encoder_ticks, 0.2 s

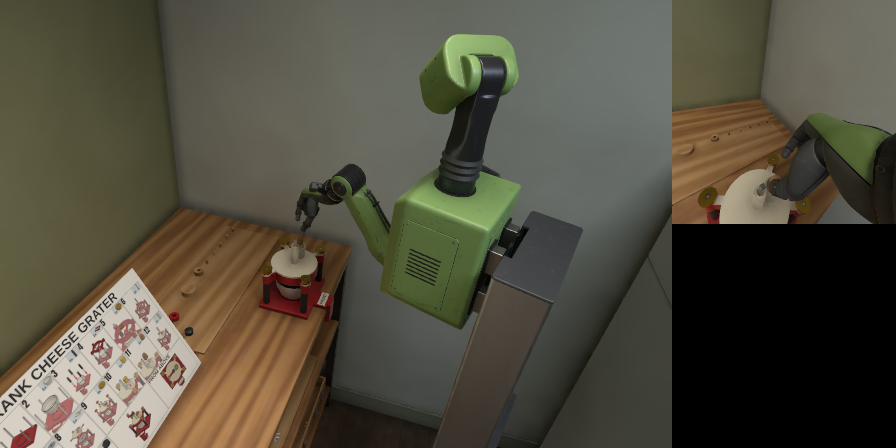R joints 12 10 132 -104 44, 492 -198 1107, 21 26 -94, 81 -59 1, 21, tips 16 21 124, 15 72 125, 6 43 74, -10 40 66. Torso joints 853. Base. Camera -137 707 1849, 41 -72 -56, -83 -54 9
2186,2158,3551,870,2550,21,16,21,124,15,72,125,6,43,74,-10,40,66,853,0,0,2048

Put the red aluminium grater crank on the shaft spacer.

2187,2158,3549,871,2549,21,16,22,124,15,72,125,6,43,75,-10,41,66,853,0,0,2048
